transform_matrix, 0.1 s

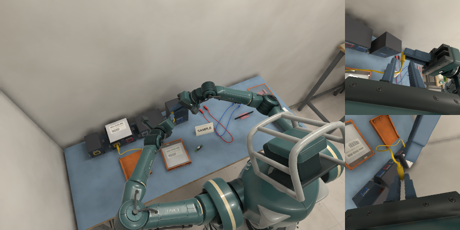R 533 191 283, 25 73 -64, 21 61 77, 11. L 490 232 299, 67 -57 -47, -17 -74 65, 28. Base. Camera -62 410 1196, 52 -19 -83, -39 -92 -4
right matrix: -0.945 0.209 0.250 0.533 0.326 0.607 0.725 0.191 0.000 0.767 -0.642 0.283; gripper: 0.011
left matrix: 0.721 -0.169 0.672 0.490 0.357 -0.741 -0.569 0.232 0.594 0.650 -0.474 0.299; gripper: 0.028
base: 0.000 0.000 0.000

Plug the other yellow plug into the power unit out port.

right matrix: -0.946 0.208 0.249 0.532 0.325 0.606 0.726 0.190 0.000 0.767 -0.641 0.283; gripper: 0.000
left matrix: 0.722 -0.146 0.676 0.500 0.368 -0.746 -0.554 0.218 0.586 0.649 -0.485 0.286
